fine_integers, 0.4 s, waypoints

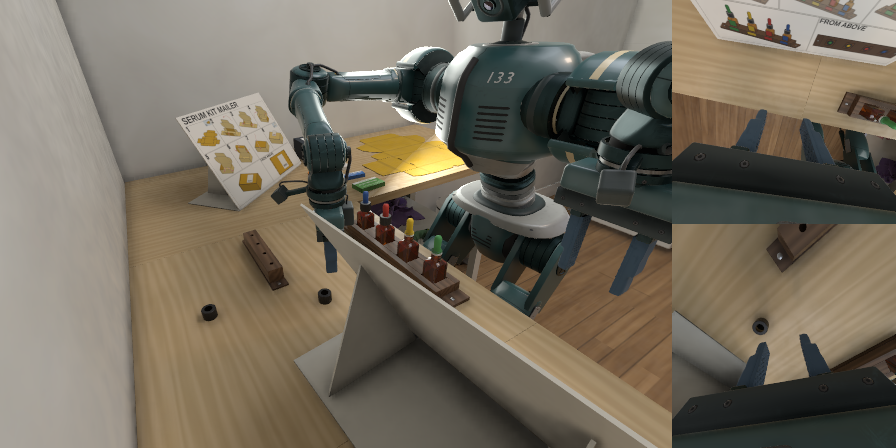R 465 16 72, 0 -1 -100, -41 -91 1, 44. L 292 362 194, 1 0 -100, 0 -100 0, 47. Base. Camera 708 501 454, -41 -77 -49, -87 49 -4
46526,1564,7188,30650,-6604,24,4361,29177,36183,19355,-31390,-73,-129,4740,0,0,0

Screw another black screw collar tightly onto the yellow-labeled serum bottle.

49544,4015,4947,31249,-3210,35,4361,29185,36182,19349,-31395,-70,-126,4740,0,0,0
